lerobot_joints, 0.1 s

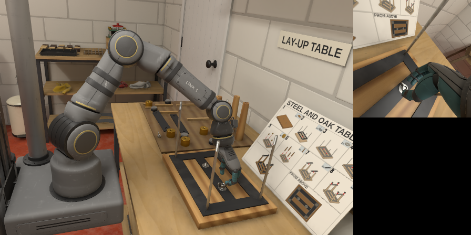R joints -31 29 -42 105 2 42 72, 497 -67 77, 1 30 -95, 23 -93 -29, 23, tips 13 21 105, 20 57 106, 5 57 106. Torso joints 522. Base. Camera 90 -668 571, 32 86 -40, 95 -31 9
{"j1.pos": -31.0, "j2.pos": 29.2, "j3.pos": -41.9, "j4.pos": 105.0, "j5.pos": 1.9, "j6.pos": 41.6, "j7.pos": 71.9, "grip.pos": 28, "thumb_x.pos": 13.0, "thumb_y.pos": 21.5, "thumb_z.pos": 104.6, "index_x.pos": 19.6, "index_y.pos": 56.8, "index_z.pos": 105.7, "middle_x.pos": 5.0, "middle_y.pos": 57.2, "middle_z.pos": 105.6, "t1.pos": 522.1, "forward.pos": 0.0, "left.pos": 0.0, "turn_left.pos": 0.0}

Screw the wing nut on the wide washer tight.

{"j1.pos": -11.5, "j2.pos": 21.9, "j3.pos": -23.6, "j4.pos": 109.1, "j5.pos": 6.7, "j6.pos": 30.1, "j7.pos": 22.7, "grip.pos": 28, "thumb_x.pos": 12.9, "thumb_y.pos": 21.9, "thumb_z.pos": 104.6, "index_x.pos": 19.6, "index_y.pos": 56.9, "index_z.pos": 105.7, "middle_x.pos": 5.0, "middle_y.pos": 56.9, "middle_z.pos": 105.6, "t1.pos": 522.1, "forward.pos": 0.1, "left.pos": 0.0, "turn_left.pos": 0.0}
